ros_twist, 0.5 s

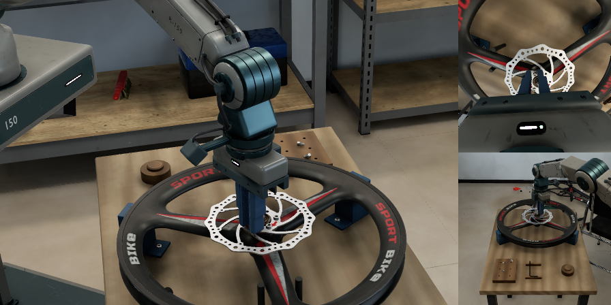R 719 -203 109, -1 0 -100, -89 46 1, 13. Camera 1100 -1018 745, -39 77 -50, 90 43 -5

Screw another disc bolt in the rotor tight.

twist: {linear: {x: 0.000, y: 0.001, z: -0.001}, angular: {x: 0.00, y: 0.00, z: 1.58}}
gripper: {position: 0.009}
